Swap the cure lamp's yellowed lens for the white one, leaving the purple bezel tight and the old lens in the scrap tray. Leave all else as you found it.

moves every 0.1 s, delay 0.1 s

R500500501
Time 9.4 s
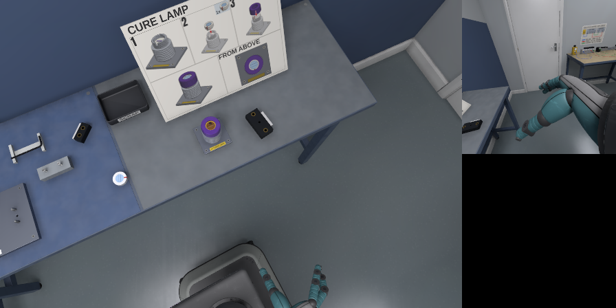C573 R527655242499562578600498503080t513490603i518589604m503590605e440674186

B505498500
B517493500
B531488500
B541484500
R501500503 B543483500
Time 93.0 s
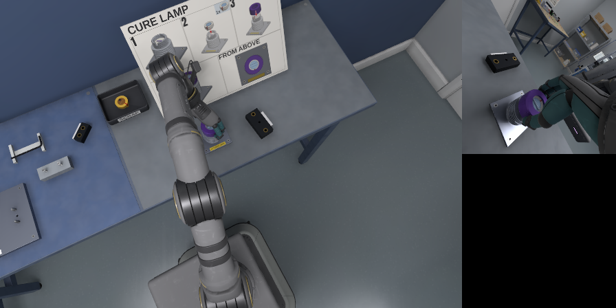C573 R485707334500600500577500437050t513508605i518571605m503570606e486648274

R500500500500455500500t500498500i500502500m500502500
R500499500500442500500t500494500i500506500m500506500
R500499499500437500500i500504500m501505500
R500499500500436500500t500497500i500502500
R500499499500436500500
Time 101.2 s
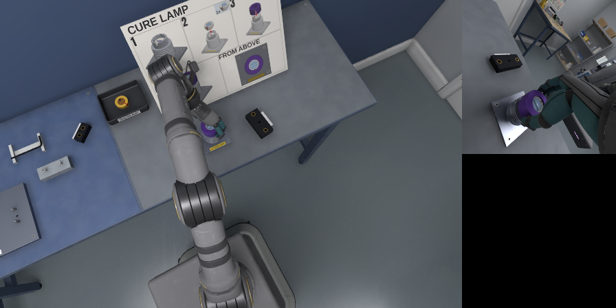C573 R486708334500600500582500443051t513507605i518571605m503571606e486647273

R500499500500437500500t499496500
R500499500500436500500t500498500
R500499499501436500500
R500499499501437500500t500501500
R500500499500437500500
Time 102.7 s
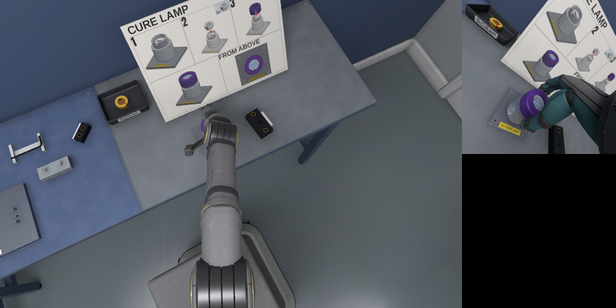C573 R486708333501600499465501594059t513503605i518575605m503575606e498628240

R499500502500446501500
R500500502500439501500e521514540
R500500501501436501500
R501500500500435501500
R500500500500435500500
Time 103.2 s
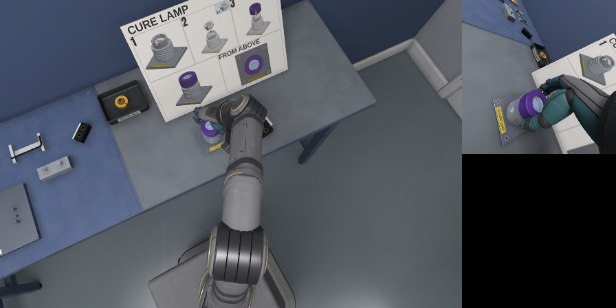C573 R485708334500600500410500543059t513503605i518575605m503575606e504632253

R501500500499436500500
R500501500499436500500
R501501500499436500500
R500501500500438499500
R500501500500455499500
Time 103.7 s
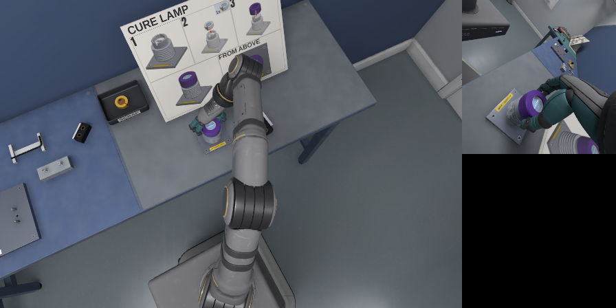C573 R486707334499600500421500439059t513504605i518575605m503575606e507650276

R500500500500476499500
R500500500
hold
hold
hold
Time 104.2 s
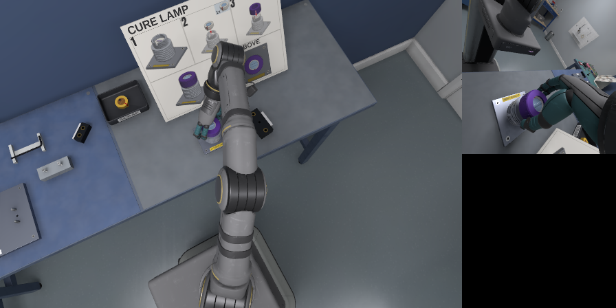C573 R485708334500600500443500418059t513504605i518575605m503575606e505654280

Rt500501500i499497500m500498500
Rt500507500i499494500m500495500
Rt500509500
Rt500504500i500494500m500495500
Rt500498500i500499501m500495500
Rt500502500i500498501m500499500
Rt500514499i500491500m500497499
Rt501525496i500485497m500494498
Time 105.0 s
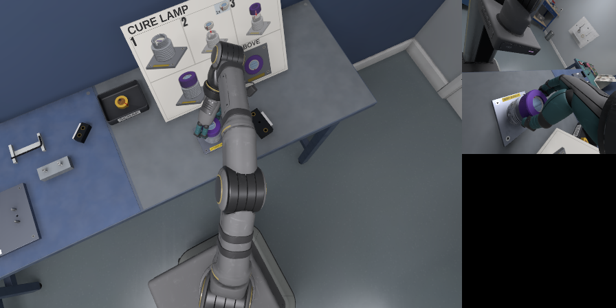C573 R485708334500600500443500418048t513508605i518569606m503569605e505654279

R500500500500501500500t502529494i500482496m500492498
R500500500500518500500
R500499500500541500500t501529493i499481496m501490498
R500499500500558500500t501528494
R500499500500565501500t502527494i499481497
R499499500500566501500t502525495i499483497m500491498
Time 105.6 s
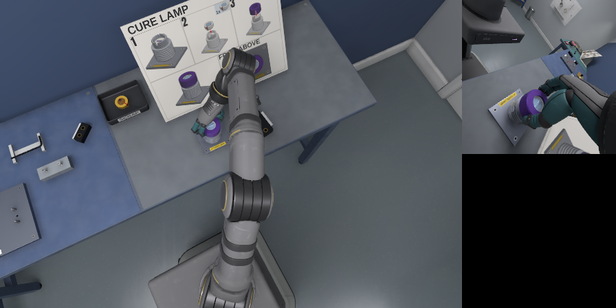C573 R486708334501600500416501446046t513510605i518569605m504568605e508647273

R500499500500566501500t502523496i499484498m500492499
R500499501500566500500t502522496i498486498m500493499
R500499501500566500500t502521497i499487498m500494499
R500499500500566500500t502520497
R501500500500566500500
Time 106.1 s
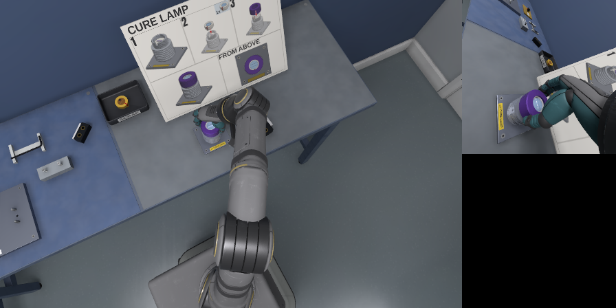C573 R485708334500600500416501554046t513509605i518568605m503568605e502630248

R501500500500557500500
R501499500501546500500t502521497m500493499
R500499500501538499500t503523496i498483498m500491499
R500499500500535499500t503524495i498482497
R500500501500535500500m501490498
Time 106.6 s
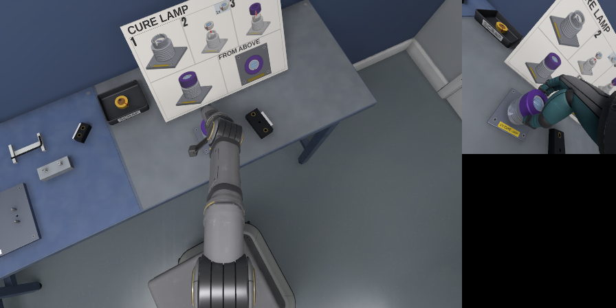C573 R485708333500600500480500598046t513510605i518570605m503569605e497628237

R500500501500535500500
R500500501500535499500t501523496
R500499501500539498500
R500499501500550498500t501521496i499482497m500491498
R501499501500560498500i499484498
